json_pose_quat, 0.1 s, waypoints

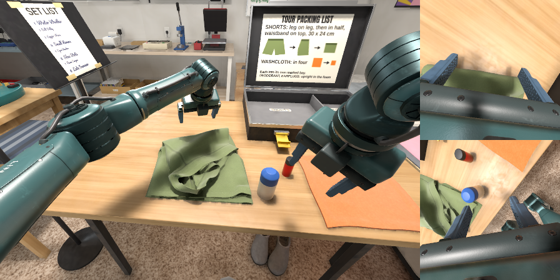R 367 -161 943, 34 0 -94, -68 -69 -24, 69. L 696 104 867, 46 18 -87, 37 -93 0, 110. Base. Head 5 36. Camera 116 8 1191, 81 7 -59, 9 -100 0
{"right": {"position": [0.367, -0.161, 0.943], "rotation": [0.066, -0.906, 0.387, -0.160], "gripper": 0.069}, "left": {"position": [0.696, 0.104, 0.867], "rotation": [0.048, -0.949, -0.183, -0.252], "gripper": 0.110}, "base": [0.000, 0.000, 0.000], "head": [0.088, 0.629]}

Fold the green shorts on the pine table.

{"left": {"position": [0.716, 0.096, 0.806], "rotation": [0.045, -0.948, -0.185, -0.255]}, "head": [0.104, 0.630]}
